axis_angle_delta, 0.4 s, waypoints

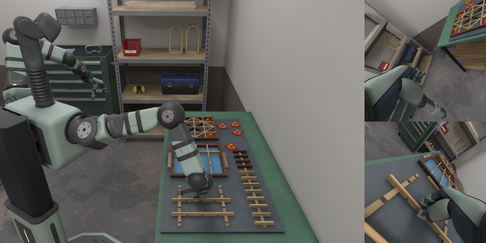R 258 -542 29, 0 0 -100, 86 50 0, 3, tips 13 30 105, 20 46 107, 5 46 106, -8 33 56. L 483 183 253, 0 0 -100, -100 0 0, 81, tips 13 10 103, 18 -89 104, 3 -89 105, -11 -90 102. Base. Camera -469 -877 834, 76 43 -48, 49 -87 1

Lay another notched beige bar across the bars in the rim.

right position: 0.0 -0.1 0.3; gripper: 0.0; thumb: 0.2 1.5 -0.6; index: -0.2 -0.7 -0.3; middle: -0.1 -0.6 -0.4; ring: 0.0 0.0 -0.3
left position: 0.0 0.0 0.0; rotation: -0.62 -0.79 -0.01 0.1
